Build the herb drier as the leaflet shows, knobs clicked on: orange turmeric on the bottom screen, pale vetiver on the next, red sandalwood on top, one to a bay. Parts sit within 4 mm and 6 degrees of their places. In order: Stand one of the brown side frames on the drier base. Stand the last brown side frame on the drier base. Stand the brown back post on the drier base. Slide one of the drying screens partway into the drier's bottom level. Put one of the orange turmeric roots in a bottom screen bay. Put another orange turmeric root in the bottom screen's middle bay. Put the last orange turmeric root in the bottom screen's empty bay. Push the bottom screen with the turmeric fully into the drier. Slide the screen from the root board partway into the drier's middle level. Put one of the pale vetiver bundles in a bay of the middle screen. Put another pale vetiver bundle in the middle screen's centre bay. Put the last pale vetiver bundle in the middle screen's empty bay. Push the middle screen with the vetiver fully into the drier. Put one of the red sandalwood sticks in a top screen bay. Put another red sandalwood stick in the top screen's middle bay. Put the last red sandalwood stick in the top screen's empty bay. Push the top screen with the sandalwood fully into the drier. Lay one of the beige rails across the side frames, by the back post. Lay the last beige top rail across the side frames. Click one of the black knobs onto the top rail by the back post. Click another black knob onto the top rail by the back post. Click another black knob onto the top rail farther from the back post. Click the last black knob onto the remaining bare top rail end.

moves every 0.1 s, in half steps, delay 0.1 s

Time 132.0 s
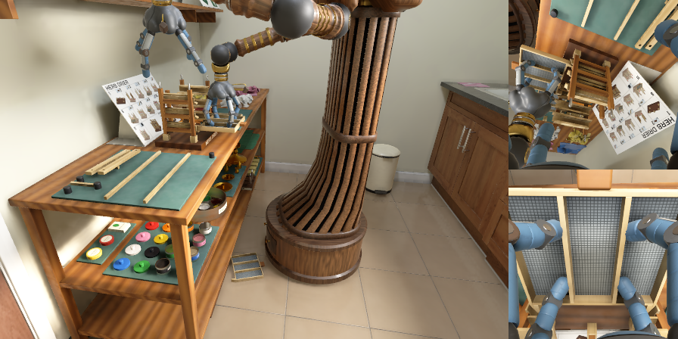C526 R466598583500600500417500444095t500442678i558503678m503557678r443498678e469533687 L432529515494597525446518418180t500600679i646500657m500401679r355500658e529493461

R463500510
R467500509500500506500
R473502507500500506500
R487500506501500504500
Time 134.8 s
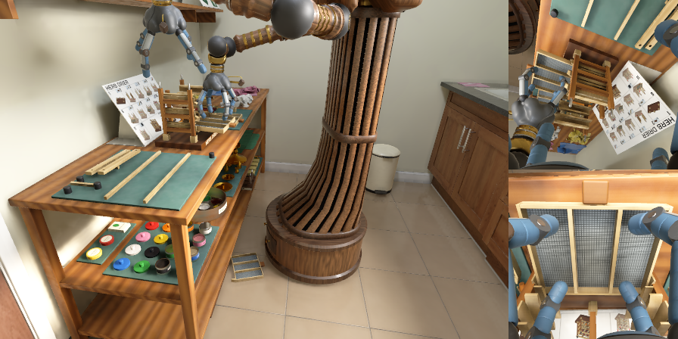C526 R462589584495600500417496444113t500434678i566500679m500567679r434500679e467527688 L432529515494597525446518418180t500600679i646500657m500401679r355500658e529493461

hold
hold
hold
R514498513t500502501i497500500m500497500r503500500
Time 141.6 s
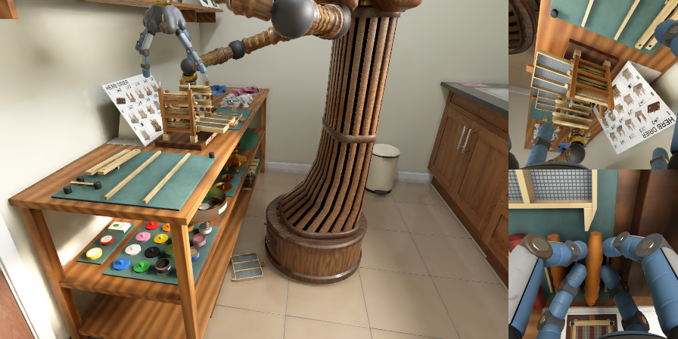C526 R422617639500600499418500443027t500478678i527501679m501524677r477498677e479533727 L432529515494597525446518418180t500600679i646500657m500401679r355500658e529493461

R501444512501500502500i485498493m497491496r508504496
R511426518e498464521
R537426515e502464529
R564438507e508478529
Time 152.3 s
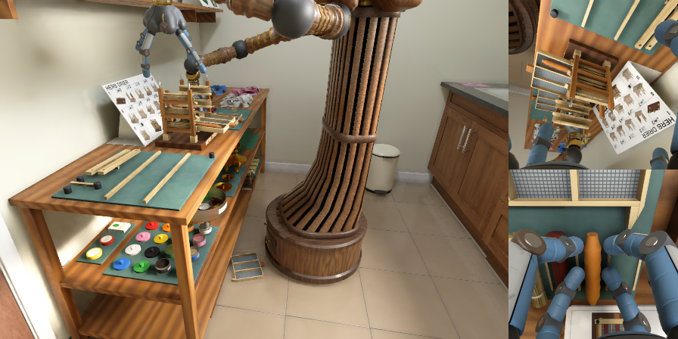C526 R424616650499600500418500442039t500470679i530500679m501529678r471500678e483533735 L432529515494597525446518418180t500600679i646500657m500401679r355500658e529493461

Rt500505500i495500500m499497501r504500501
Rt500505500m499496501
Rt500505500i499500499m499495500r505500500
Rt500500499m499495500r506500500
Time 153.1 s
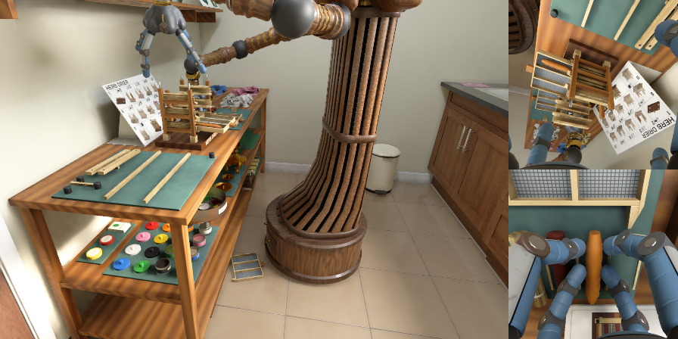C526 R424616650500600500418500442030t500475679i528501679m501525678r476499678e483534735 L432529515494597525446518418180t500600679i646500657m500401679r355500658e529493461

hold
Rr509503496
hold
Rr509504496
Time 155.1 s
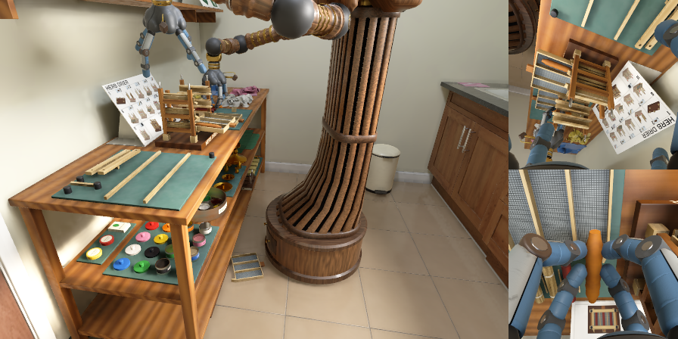C526 R454593640496600500417497444027t500477678i524502678m502523678r478498677e484526740 L432529515494597525446518418180t500600679i646500657m500401679r355500658e529493461

R598480456500502500500
R588482444500502500500e472508445
R566486424e459502420
R538490406t500507497i491492496m493491496e447476400
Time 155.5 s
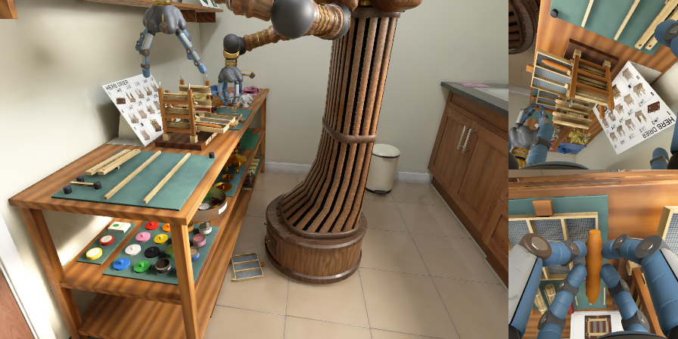C526 R475589630495600501416496446027t500477678i524502678m502523677r477498678e480528732 L432529515494597525446518418180t500600679i646500657m500401679r355500658e529493461

R510496395e447460392
R490498395e460472393
R483500395e473492393
R479500396e480498398
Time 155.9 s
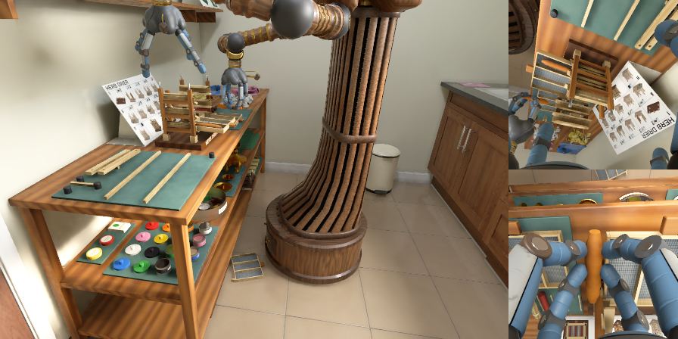C526 R479588607495600502416497446027t500477678i524502678m502523678r477499678e469523709 L432529515494597525446518418180t500600679i646500657m500401679r355500658e529493461

R476500399e486498404
R470504409e492500413
R455514442e498502447
R443522481e501506487
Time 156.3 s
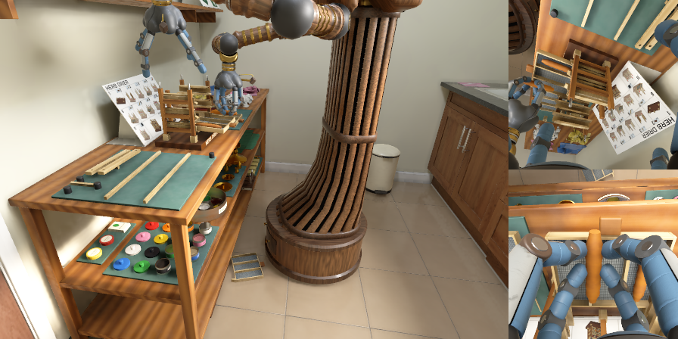C526 R473588585496600502416498446027t500477678i524502678m502523678r477499678e465522687 L432529515494597525446518418180t500600679i646500657m500401679r355500658e529493461

R447520504e502508508
R460514513e502506514
R480506510
Rt500505497i493493496m493492496r508507496
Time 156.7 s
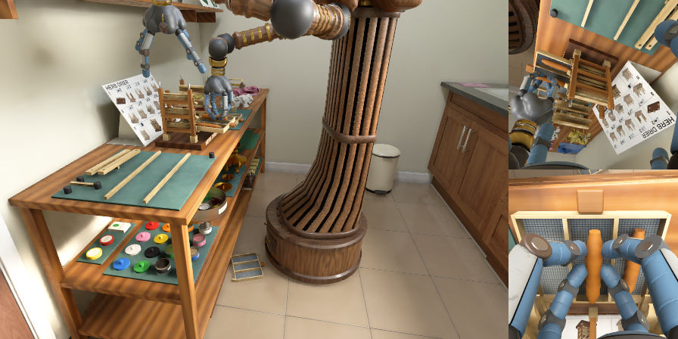C526 R462593583496600502416498446027t500477678i524502678m502523678r477499678e466523686 L432529516494597525446518418180t500600679i646500657m500401679r355500658e529493461

Rt500504498i495493497m494494497r506506497
hold
R501500504
R499508504
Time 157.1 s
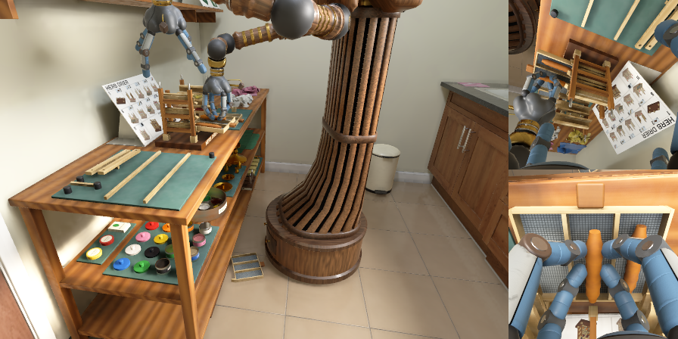C526 R462593583496600501416497446027t500477678i524502678m502524678r477499678e466523686 L432529515494597525446518418180t500600679i646500657m500401679r355500658e529493461

R499516504501498502500
R501518504501496502500
R501516504500496500500
R501510504
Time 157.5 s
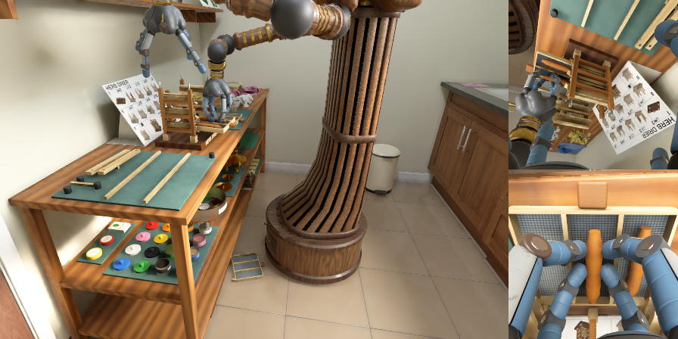C526 R461596583495600502417497444027t500477678i524502678m502524678r477499678e466524687 L432529515494597525446518418180t500600679i646500657m500401679r355500658e529493461

hold
hold
Rt500504498i496496498m496496498r505504497
Rt500501499i499498499m498498499r502502499
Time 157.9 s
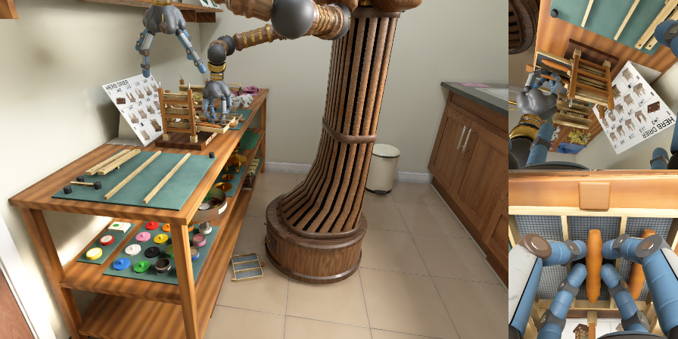C526 R461597584495600502417497444027t500477678i524502678m502523678r477498678e466525687 L432529515494597525446518418180t500600679i646500657m500401679r355500658e529493461

Rt500499500i501500500m500501500r499500500
Rt500498500i501500500m500501500
Rt500498500i502499500m499502500r498501500
Rt500497500i503499500m499503500r497501500
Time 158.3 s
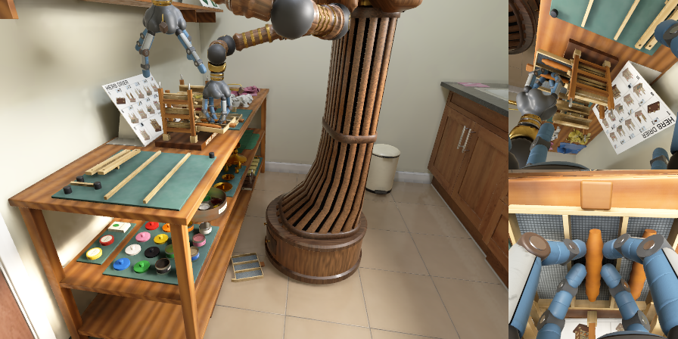C526 R461597584495600502417497444030t500475678i526503678m503524678r476498678e466525687 L432529515494597525446518418180t500600679i646500657m500401679r355500658e529493461

Rr497501500
Rm499503500r497501500
Rt500497501i503500501m500504501
R503494503i503500501
R503490503500498500500t500497501r498500501
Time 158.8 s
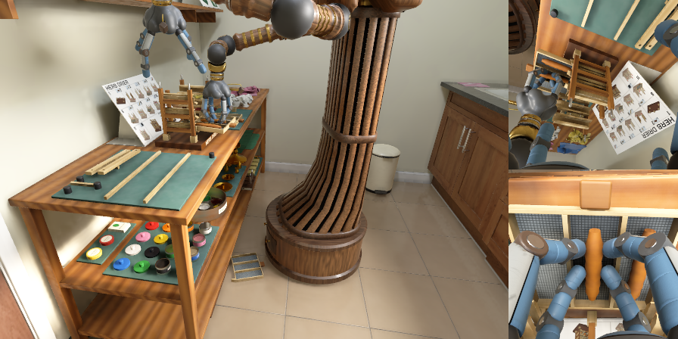C526 R461597584495600501417497444033t500474678i527502677m501527677r473499678e466525687 L432529515494597525446518418180t500600679i646500657m500401679r355500658e529493461

R504480501i503500501r500500501
R506468500
R517450508i499499500m499500500r500501500e494474502
R529440521i499499500r499501500e494470514
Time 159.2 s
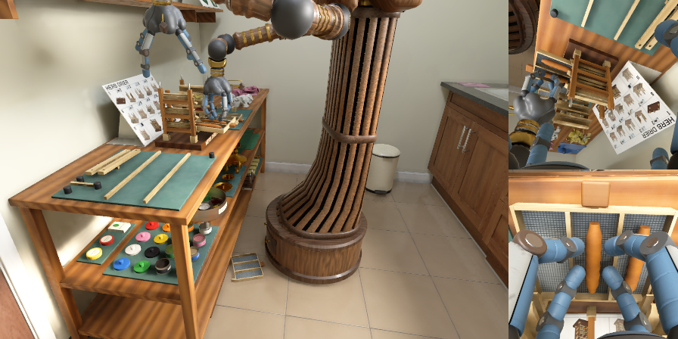C526 R462592584495600501418497443038t500472679i530502678m502529678r473499679e466523687 L432529515494597525446518418180t500600679i646500657m500401679r355500658e529493461

R535458552m499500500e500484544
R538484583i500499501m499500501e508502575
R538496599e514508589
R537502602r499500500e519508592
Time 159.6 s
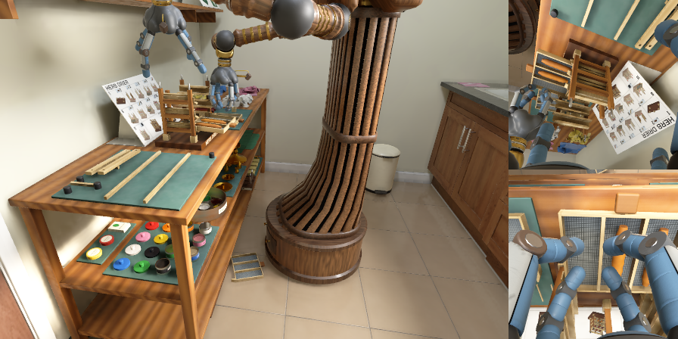C526 R469585597494600501418496443038t500471679i529501679m501529678r472500678e466519697 L432529515494597525446518418180t500600679i646500657m500401679r355500658e529493461

R530504602e525508591
R522504602e531506595
R506508602e536502600
R487510601
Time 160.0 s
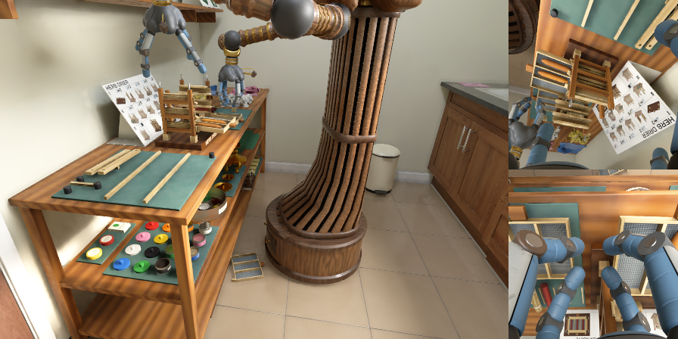C526 R475585619494600501418496443038t500471679i529500679m500529679r471500678e472521719 L432529515494597525446518418180t500600679i646500657m500401679r355500658e529493461

R469512598501500498500
R455514593501500496500
R448516589e546498575
R445516586e543492567
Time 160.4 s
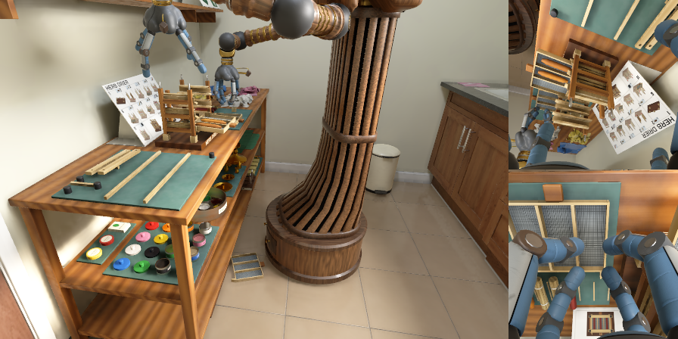C526 R467588640497600501418497443038t500471679i529500679m500529679r471500679e482521740 L432529515494597525446518418180t500600679i646500657m500401679r355500658e529493461

R443516586500500500500e543494559
R445516586499500498500e542496553
R445514586e538494546
R443514586e533492538
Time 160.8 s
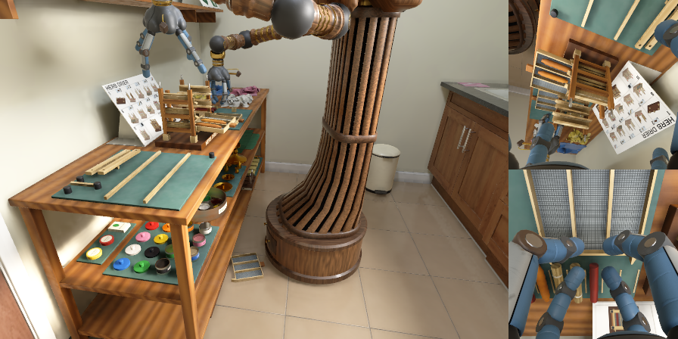C526 R454592658498600500418499443038t500471679i529500679m500529679r471500679e492520754 L432529515494597525446518418180t500600679i646500657m500401679r355500658e529493461

R443514586500500500500
R445516586
R445516586500500500500
R446518583e517496516
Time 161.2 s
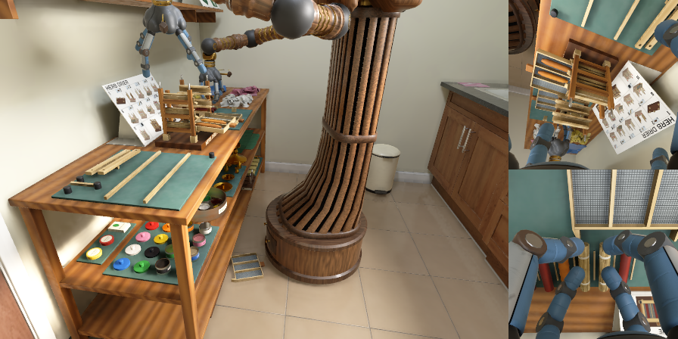C526 R441596677499600500418499442038t500471679i529500679m500529679r471500679e500519763 L432529515494597525446518418180t500600679i646500657m500401679r355500658e529493461

R454528573500500500500e511500509
R462536558
R479538535
R494532514
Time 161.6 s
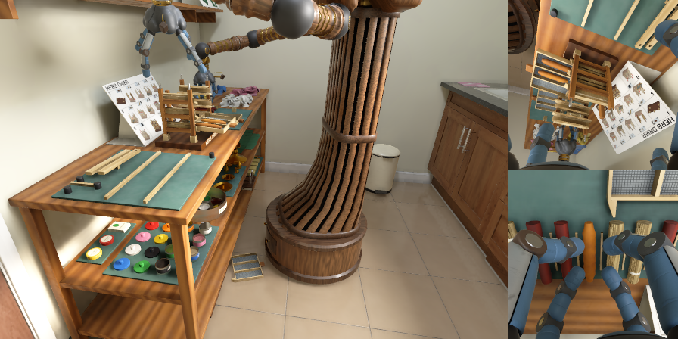C526 R431603692500600499418500442038t500471679i529500679m500529679r471500679e504520766 L432529516494597525446518418180t500600679i646500657m500401679r355500658e529493461

R501518504
hold
hold
R502498499
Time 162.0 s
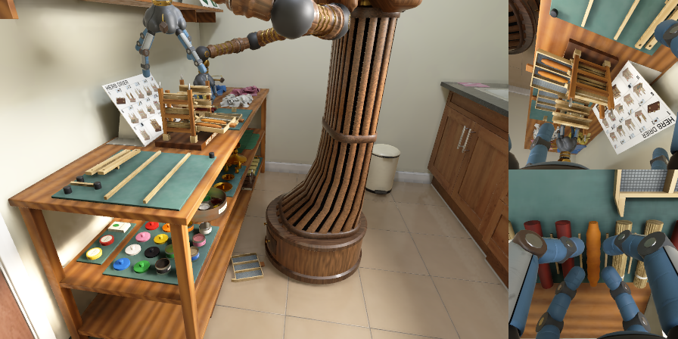C526 R431606693500600500418499442038t500471679i529500679m500529679r471500679e505523766 L432529516494597525446518418180t500600679i646500657m500401679r355500658e529493461

R502500499t500498500i501500500m500501500r499500500
R502510499
R502524501
R502536501m500501500
R502542501500500500500
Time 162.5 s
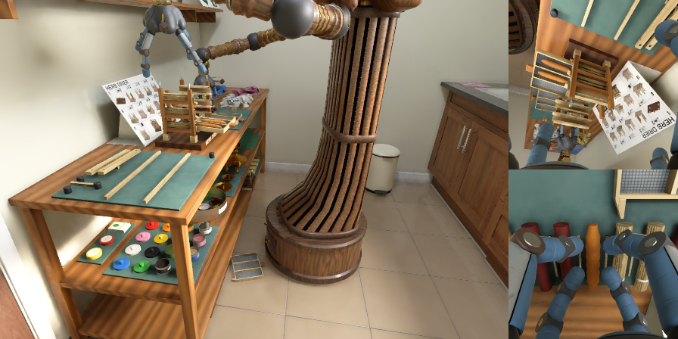C526 R431609693500600500418500442040t500470679i530500679m500530679r470500679e505524766 L432529516494597525446518418180t500600679i646500657m500401679r355500658e529493461

R502538499e492514488
R502526499e493508491
R501510502
Rr499501501
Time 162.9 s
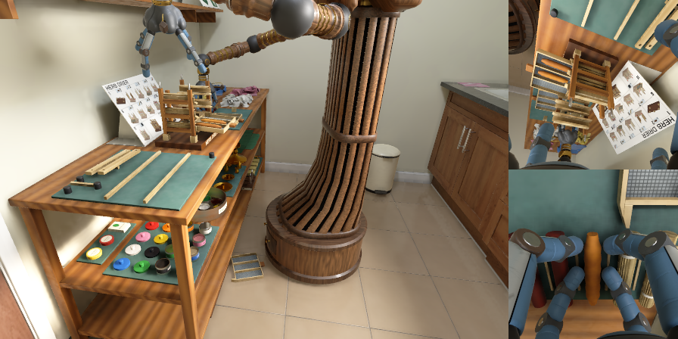C526 R431616692500600500418500442040t500469679i530500679m501529678r471499678e505527764 L432529516494597525446518418180t500600679i646500657m500401679r355500658e529493461

hold
Rm499502501r498502501
Rt500502500i497500499m499500501r500502501
Rt500504500i494500500m499497501r503501501
Rt500504500
Rt500505500i499500499m499496501r503501501
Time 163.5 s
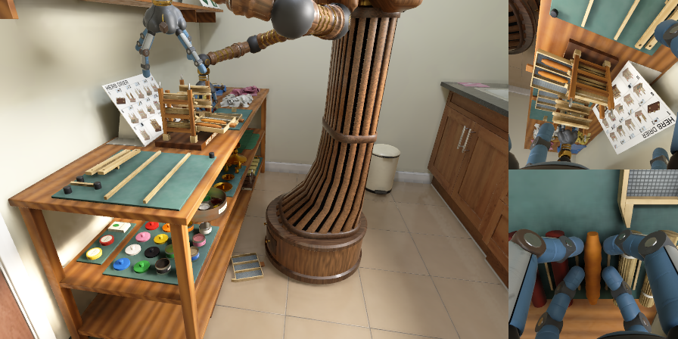C526 R431616692499600500418499442038t500471679i530500679m501529678r472499678e505527765 L432529515494597525446518418180t500600679i646500657m500401679r355500658e529493461

Rt500499500m499496500r504501500
Rt500500499m499495500r504501500
Rt500502499i498500499m499500500r500501500
Rt500505498i493500497m499496498r504501498
Rt500509497i488500495m499492496r508501496
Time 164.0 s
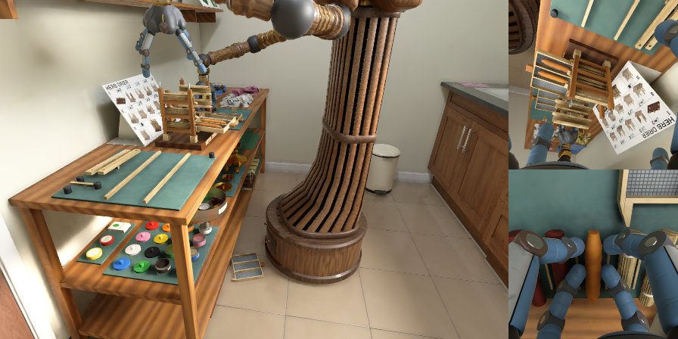C526 R431616692499600500418499442033t500472679i530500679m501525679r475499678e505527765 L432529515494597525446518418180t500600679i646500657m500401679r355500658e529493461

Rt500510496i485500494m499489495r511501495
hold
Rr508504496
Rm497492497
hold
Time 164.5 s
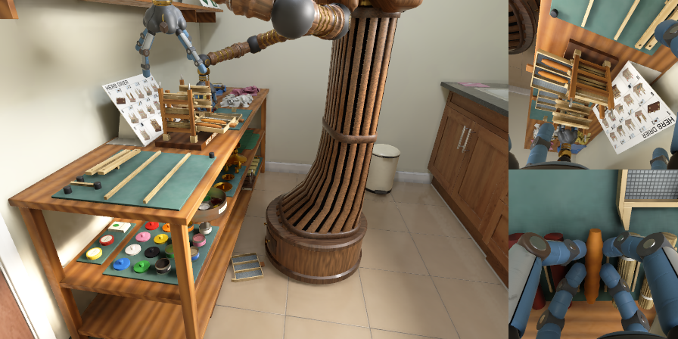C526 R431617692500600499418499442027t500476678i527501679m502522677r478497677e505528764 L432529515494597525446518418180t500600679i646500657m500401679r355500658e529493461

Ri488498495r507505497
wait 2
Ri488498494r508506496
R501502504
R499488504
R499468504r507507496
R501438502m495491496
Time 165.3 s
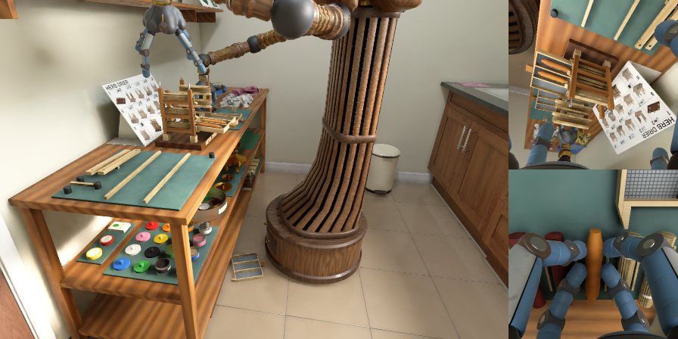C526 R431615692500600500418500442026t500477678i526501678m503523677r478498677e505528764 L432529516494597525446518418180t500600679i646500657m500401679r355500658e529493461

R509418493501500502500e494460508
R528428465e487466499
R546448435e477482486
R556468416500502500500t500504498i490496496m495490495r508507496e470496475
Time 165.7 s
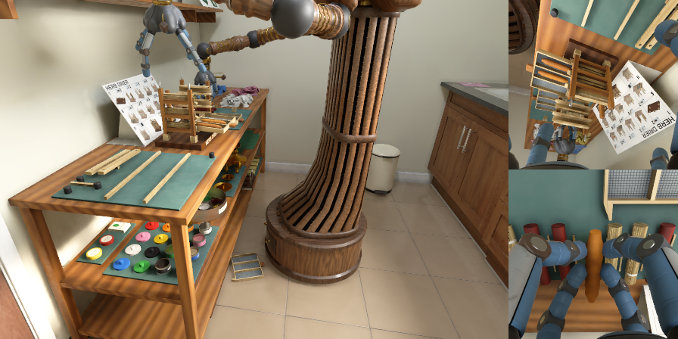C526 R435601687498600500418499442026t500477677i525502678m502523678r478498677e505520766 L432528516494597525446518418180t500600679i646500657m500401679r355500658e529493461

R561478413501502502500e469502471
R565482411e466506466
R565482413500502500500e462508461
R563480412500502500500e458508454
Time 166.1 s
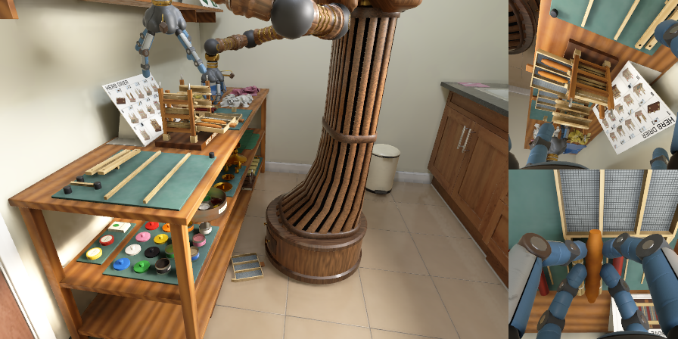C526 R448595668497600501418498443026t500477677i525502678m502523678r478498677e499520761 L432529515494597525446518418180t500600679i646500657m500401679r355500658e529493461

R563480412e456510448
R565482411500500500500e453508442
R563482412500502500500m494490495r509508496e451506437
R561482413e451506428
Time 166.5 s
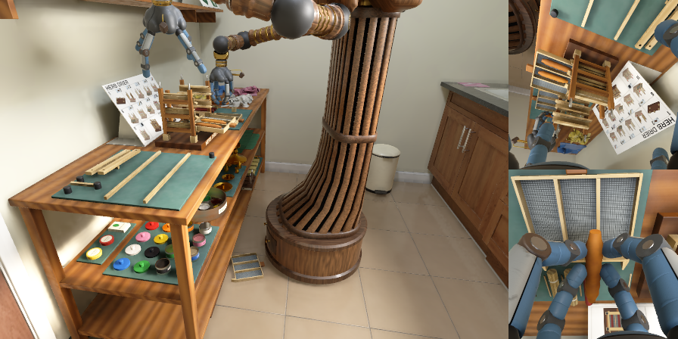C526 R463591645496600501417497445026t500477677i525502678m502523678r478498677e486521747 L432529515494597525446518418180t500600679i646500657m500401679r355500658e529493461

R558482411500500500500e451510420
R553486406501500502500m493490495r508508496e450512408
R543490401e450506402
R530492398e455504398
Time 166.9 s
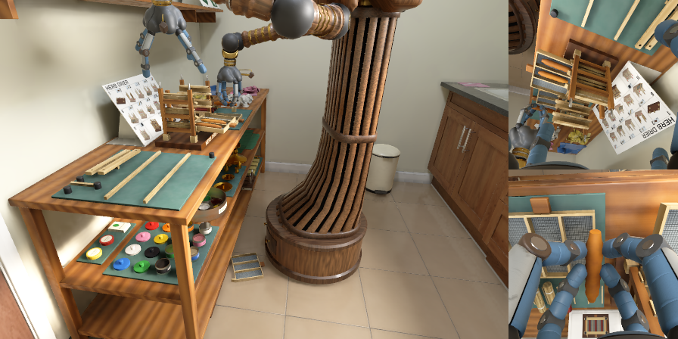C526 R473588627495600502416497445026t500477677i525502678m502523678r478498677e478523732 L432529515494597525446518418180t500600679i646500657m500401679r355500658e529493461

R517496396e462506392
R508500396e470508390
R496504404498500501500e477504403
R471514440e489502445
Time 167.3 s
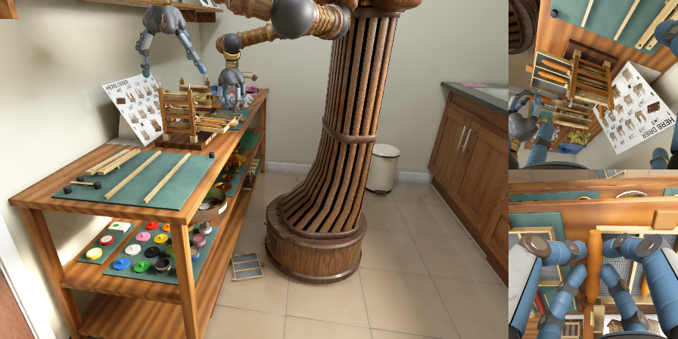C526 R476588603496600503416498445026t500477677i525502678m502523678r478498677e469523708 L432529515494597525446518418180t500600679i646500657m500401679r355500658e529493461

R450522478
R449520504
R462514513i491495496
R480508512
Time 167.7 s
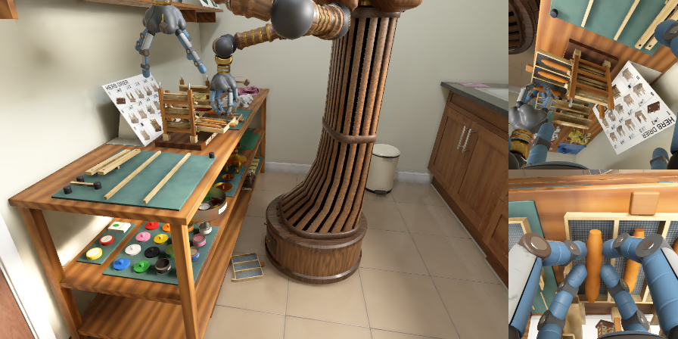C526 R466592598496600502416498445026t500477677i525502678m502523678r478498677e467524700 L432529516494597525446518418180t500600679i646500657m500401679r355500658e528493461

Rt500502499i493495497m494492496r506507497
Rt500501500i494495498m494494497r504506498
hold
R501500502i494496497m494493496r506506497
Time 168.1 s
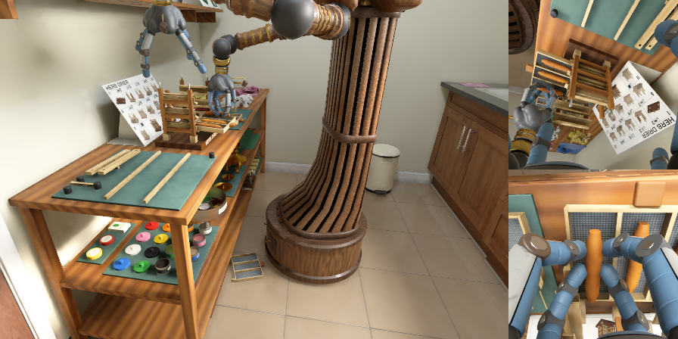C526 R465593599495600502416497445027t500476678i526501679m502523678r477498677e468525702 L432529515494597525446518418180t500600679i646500657m500401679r355500658e529493461

R501506502498498501500t500502499
R501514504500496500500
R501518504500496500500
R501518504501494502500
